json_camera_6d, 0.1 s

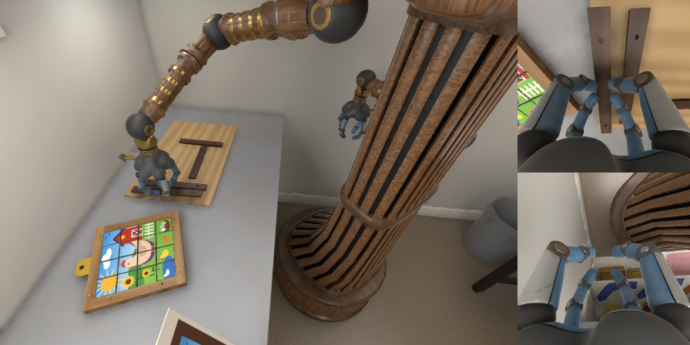R 463 -202 1308, -2 72 70, -83 37 -41, 50, tips 0 -35 178, 35 0 179, 0 35 179, -35 0 179. L -365 61 974, -2 71 70, -60 -57 56, 29, tips 0 25 176, 25 -6 176, 5 -24 175, -25 5 176. Base. Camera 785, 2 -71 -70
{"right": {"position": [0.463, -0.202, 1.308], "rotation": [0.551, 0.588, -0.592, -0.834, 0.374, -0.406], "gripper": 0.050, "thumb": [0.000, -0.035, 0.178], "index": [0.035, 0.000, 0.179], "middle": [0.000, 0.035, 0.179], "ring": [-0.035, 0.000, 0.179]}, "left": {"position": [-0.365, 0.061, 0.974], "rotation": [-0.800, 0.411, -0.438, -0.600, -0.569, 0.562], "gripper": 0.029, "thumb": [0.000, 0.025, 0.176], "index": [0.025, -0.006, 0.176], "middle": [0.005, -0.024, 0.175], "ring": [-0.025, 0.005, 0.176]}, "base": [0.000, 0.000, 0.000]}

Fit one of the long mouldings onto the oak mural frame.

{"right": {"position": [0.463, -0.202, 1.308], "rotation": [0.551, 0.588, -0.592, -0.834, 0.373, -0.406], "gripper": 0.049, "thumb": [0.000, -0.035, 0.178], "index": [0.034, 0.000, 0.179], "middle": [0.000, 0.034, 0.179], "ring": [-0.034, 0.000, 0.179]}, "left": {"position": [-0.372, 0.061, 0.955], "rotation": [-0.836, 0.374, -0.401, -0.548, -0.593, 0.589], "gripper": 0.014, "thumb": [0.000, 0.017, 0.173], "index": [0.012, 0.000, 0.169], "middle": [0.000, -0.012, 0.169], "ring": [-0.014, 0.000, 0.170]}, "base": [0.000, 0.000, 0.000]}
